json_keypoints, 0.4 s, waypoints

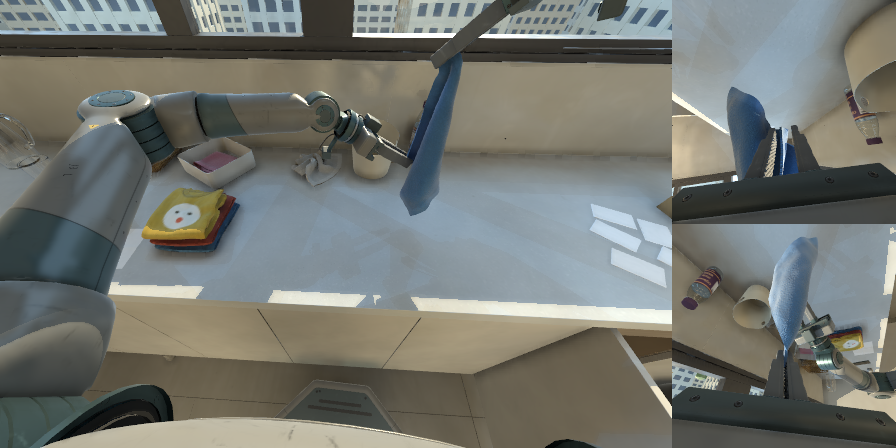R 671 -138 418, 40 58 -71, -82 57 0, 3. L 689 -121 191, 24 -81 -53, 96 28 -1, 28. Base. Head 6 48. Camera 135 7 521, 67 7 -74, 10 -99 0
{"right": {"points": [622.3, -208.0, 502.9, 679.9, -144.8, 418.0, 661.1, -131.8, 418.0]}, "left": {"points": [661.0, -22.9, 254.3, 712.3, -113.9, 190.6, 666.6, -127.4, 190.9]}, "base": [0.0, 0.0, 0.000], "head": [0.100, 0.829]}

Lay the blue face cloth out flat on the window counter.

{"right": {"points": [622.2, -208.0, 503.3, 678.6, -144.0, 418.3, 662.1, -132.6, 418.3]}, "left": {"points": [664.6, -39.4, 249.6, 716.2, -130.4, 186.1, 670.6, -143.9, 186.2]}, "base": [0.0, -0.1, 0.000]}
